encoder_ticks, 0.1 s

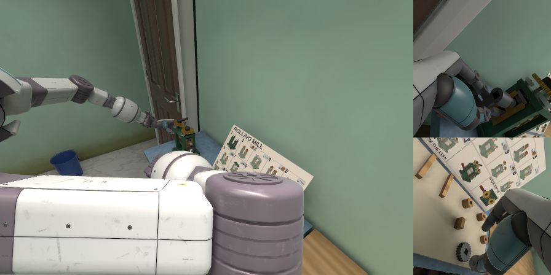R joints 105 38 -125 127 40 -104 103, 521 -231 97, -12 -52 -84, 96 -28 4, 34, tips 21 20 153, 21 96 155, 9 55 92. L joints 78 60 -110 63 31 58 127, 705 405 79, -3 -99 -16, -100 3 1, 12, tips 21 -40 153, 34 -72 155, 9 -73 154. Torso joints 534. Camera 311 -566 721, 46 70 -56, 83 -55 -1
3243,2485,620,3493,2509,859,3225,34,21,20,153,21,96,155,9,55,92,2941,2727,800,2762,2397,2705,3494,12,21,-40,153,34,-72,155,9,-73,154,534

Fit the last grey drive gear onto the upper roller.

3219,2490,615,3470,2501,862,3237,35,21,20,153,21,95,155,9,55,92,2941,2727,800,2763,2396,2704,3495,0,24,-66,143,32,-58,150,8,-61,149,534
